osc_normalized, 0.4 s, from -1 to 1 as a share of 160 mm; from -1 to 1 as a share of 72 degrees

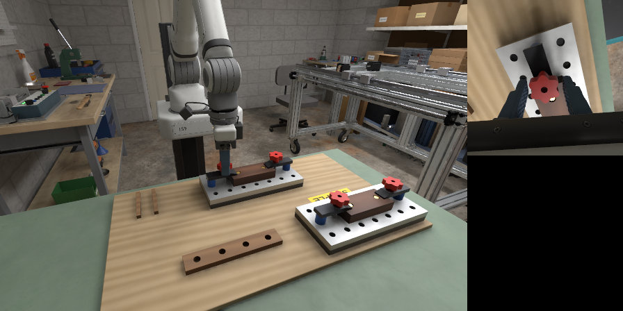R 530 25 94, 0 0 -100, -98 18 0, 45. Base. Camera 1048 -112 404, -84 26 -47, 30 95 -1

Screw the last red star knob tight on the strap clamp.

[-0.022, -0.004, 0.309, 0.000, 0.001, 0.004, -0.26, 0.000, 0.000, 0.000]
